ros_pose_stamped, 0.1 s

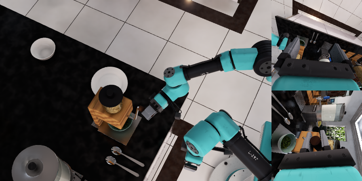R 718 36 279, 50 84 -24, 4 25 97, 24. L 493 195 490, 0 0 -100, 0 100 0, 94. Camera 554 505 1648, 16 -38 -91, -95 -32 -4
right_pose: {position: {x: 0.7180, y: 0.0365, z: 0.2791}, orientation: {x: 0.174, y: 0.768, z: 0.587, w: 0.190}}
right_gripper: {position: 0.0237}
left_pose: {position: {x: 0.4933, y: 0.1951, z: 0.4900}, orientation: {x: 0.000, y: 1.000, z: -0.001, w: 0.000}}
left_gripper: {position: 0.0940}

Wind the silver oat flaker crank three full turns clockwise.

right_pose: {position: {x: 0.7112, y: -0.0054, z: 0.2512}, orientation: {x: 0.177, y: 0.769, z: 0.586, w: 0.186}}
right_gripper: {position: 0.0189}
left_pose: {position: {x: 0.4934, y: 0.1945, z: 0.4901}, orientation: {x: 0.000, y: 1.000, z: 0.000, w: 0.000}}
